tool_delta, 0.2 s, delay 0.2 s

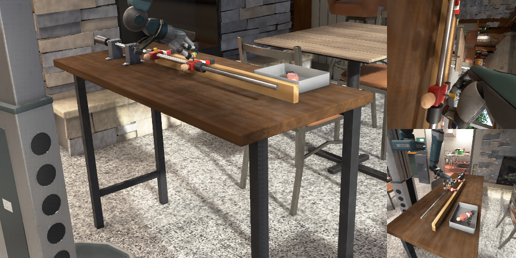R -11 357 1649, 71 66 -24, 36 -4 93, 1, tips 17 35 106, 18 57 108, 7 45 63. Base. Camera 442, -2 34 94, 100 6 0

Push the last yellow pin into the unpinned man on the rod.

R501500501500500500511t500492502i499509500m500499505 B500500500
